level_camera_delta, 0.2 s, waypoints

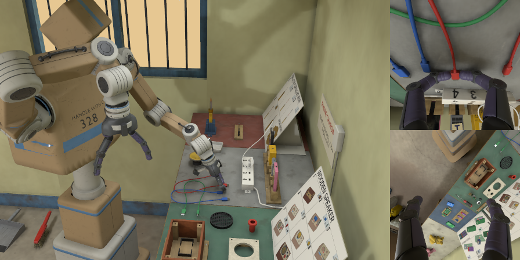R -197 603 928, 0 100 0, 87 0 49, 126, tips 0 -74 146, 0 74 147. L 115 1053 1431, 42 91 4, -11 0 99, 13, tips 0 16 130, 0 -14 131. Base. Camera 1854, 0 48 88, 100 1 0

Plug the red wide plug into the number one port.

R500500500500500500500i500500500 L500502500500500500487t500497498i500507496 B500500500
